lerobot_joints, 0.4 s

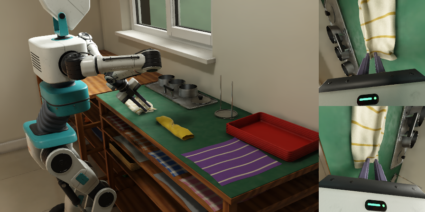R joints 93 28 -118 134 -143 90 34, 423 -126 26, 64 -9 -77, 76 -12 64, 18. L joints 89 36 -113 129 32 -75 9, 465 99 26, 63 -10 -77, -76 12 -64, 18. Torso joints 309. Base. Camera -401 -1705 702, 46 81 -35, 86 -51 -5
{"right_j1.pos": 92.5, "right_j2.pos": 28.2, "right_j3.pos": -118.3, "right_j4.pos": 134.5, "right_j5.pos": -143.0, "right_j6.pos": 90.2, "right_j7.pos": 34.3, "right_grip.pos": 14, "left_j1.pos": 88.8, "left_j2.pos": 36.2, "left_j3.pos": -113.0, "left_j4.pos": 129.3, "left_j5.pos": 32.0, "left_j6.pos": -74.9, "left_j7.pos": 9.3, "left_grip.pos": 14, "t1.pos": 309.1, "forward.pos": 0.0, "left.pos": 0.0, "turn_left.pos": 0.0}

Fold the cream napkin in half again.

{"right_j1.pos": 94.3, "right_j2.pos": 28.9, "right_j3.pos": -115.3, "right_j4.pos": 135.5, "right_j5.pos": -136.9, "right_j6.pos": 90.1, "right_j7.pos": 32.5, "right_grip.pos": 14, "left_j1.pos": 91.1, "left_j2.pos": 36.5, "left_j3.pos": -111.0, "left_j4.pos": 130.0, "left_j5.pos": 38.8, "left_j6.pos": -75.0, "left_j7.pos": 7.0, "left_grip.pos": 14, "t1.pos": 309.1, "forward.pos": 0.0, "left.pos": 0.0, "turn_left.pos": 0.0}
